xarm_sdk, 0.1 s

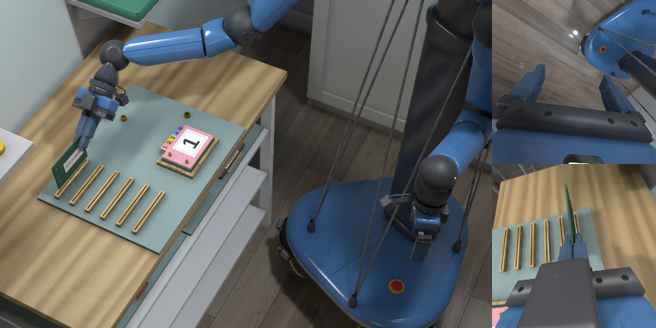R 711 -407 100, 73 35 -59, 41 -91 -3, 6. L 267 282 106, 3 -1 -100, -69 -72 -1, 94. Base. Camera 1164 850 1607, -38 -50 -78, -80 61 0
right.set_servo_cartesian([711.3, -407.5, 100.4, -177.3, -54.0, 22.1])
right.set_gripper_position(54)
left.set_servo_cartesian([267.3, 281.9, 105.5, -179.4, -1.5, -43.9])
left.set_gripper_position(850)
base.move(0.0, 0.0, 0.0)

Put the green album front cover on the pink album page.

right.set_servo_cartesian([693.5, -398.5, 107.9, -165.9, -53.6, 9.9])
right.set_gripper_position(0)
left.set_servo_cartesian([267.2, 281.9, 105.5, -179.3, -1.6, -43.9])
base.move(0.0, 0.2, 0.0)
